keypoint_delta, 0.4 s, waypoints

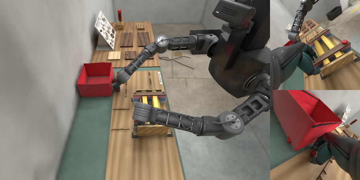R -153 890 907, 0 100 0, -52 0 85, 32, tips 15 23 124, 24 70 125, 6 70 125, -10 40 66. L 32 730 515, 0 100 1, 4 1 -100, 36, tips 15 -21 124, 24 -72 125, 6 -73 126, -10 -41 66. Base. Camera 1698, -1 70 71, 100 1 0

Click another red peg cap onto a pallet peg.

R500500500495500508505500493t500505500i500496500m500496500r500500500 L500500500500500505500500496t500501500i500500500m500500500r500500500 B500500500
